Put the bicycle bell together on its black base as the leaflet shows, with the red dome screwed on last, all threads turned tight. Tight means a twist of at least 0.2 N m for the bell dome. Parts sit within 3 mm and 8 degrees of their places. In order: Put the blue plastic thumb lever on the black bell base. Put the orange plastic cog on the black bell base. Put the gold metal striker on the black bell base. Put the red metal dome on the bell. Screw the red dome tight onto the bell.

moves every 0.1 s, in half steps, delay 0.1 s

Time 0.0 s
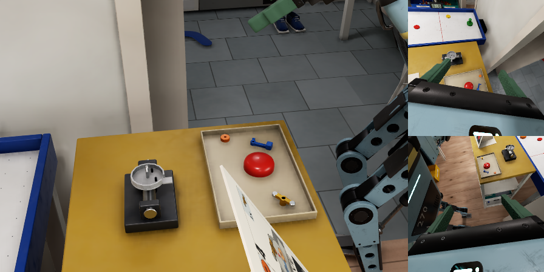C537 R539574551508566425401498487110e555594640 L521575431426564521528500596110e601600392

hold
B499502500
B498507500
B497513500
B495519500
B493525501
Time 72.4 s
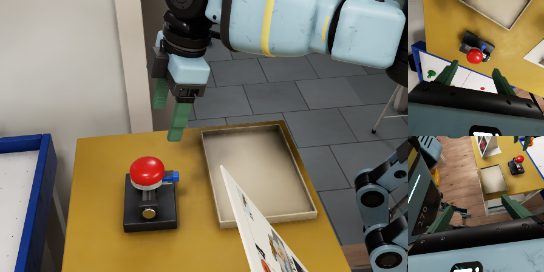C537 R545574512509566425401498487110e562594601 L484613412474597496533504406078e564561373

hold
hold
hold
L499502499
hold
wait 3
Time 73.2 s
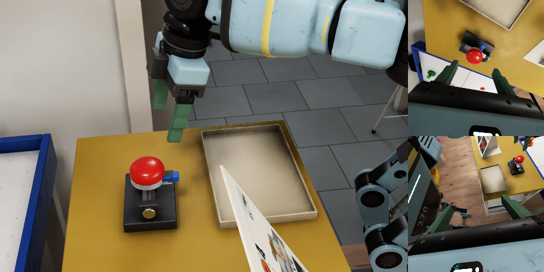C537 R545574512509566425401498487110e562594601 L484614411474597496533504406078e564561373

hold
hold
hold
hold
hold
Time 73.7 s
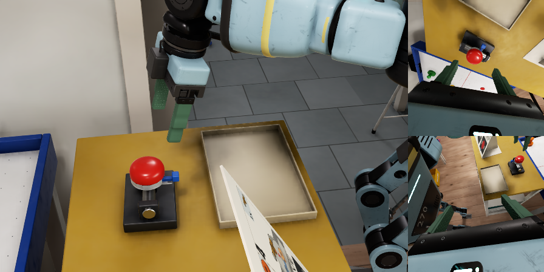C537 R545574512509566425401498487110e562594601 L484614411474597496533504406078e564561373

done
